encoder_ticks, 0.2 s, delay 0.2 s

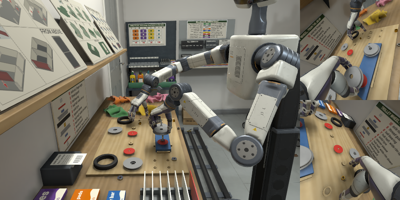R joints 65 52 -83 95 66 -43 13, 587 -200 63, -1 0 -100, 81 58 -1, 92, tips 15 -7 124, 24 100 126, 6 100 125, -10 40 66, -21 39 59. L joints 27 25 -36 119 35 -85 11, 480 67 107, 0 0 -100, -77 64 0, 65, tips 15 -8 125, 24 -87 125, 6 -88 125, -10 -43 56, -22 -42 51. Torso joints 759. Base. Camera 550 966 522, -2 -96 -29, -100 3 -2
2788,2634,1102,3134,2793,1561,2195,92,15,-7,124,24,100,126,6,100,125,-10,40,66,-21,39,59,2353,2334,1638,3407,2441,1082,2169,65,15,-8,125,24,-87,125,6,-88,125,-10,-43,56,-22,-42,51,759,0,0,2048

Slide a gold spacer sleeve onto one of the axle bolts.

2788,2634,1102,3135,2793,1561,2196,92,15,-8,124,24,100,126,6,100,125,-10,40,65,-21,39,59,2343,2337,1635,3417,2440,1080,2173,50,16,-19,124,23,-82,125,6,-80,124,-11,-44,55,-21,-41,51,759,0,0,2048
